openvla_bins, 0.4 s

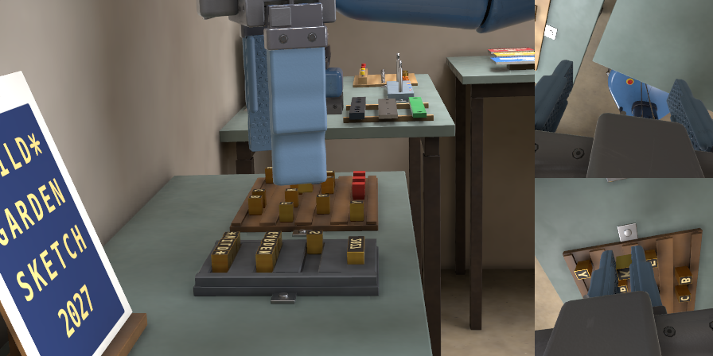R 45 -7 1060, 4 97 23, -99 2 12, 16. L 10 -20 529, 5 97 22, -14 -21 97, 94. Base. Camera 1125, -5 -97 -22

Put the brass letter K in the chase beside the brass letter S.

129 145 57 128 128 128 0 128 128 128 128 128 128 255 128 128 128
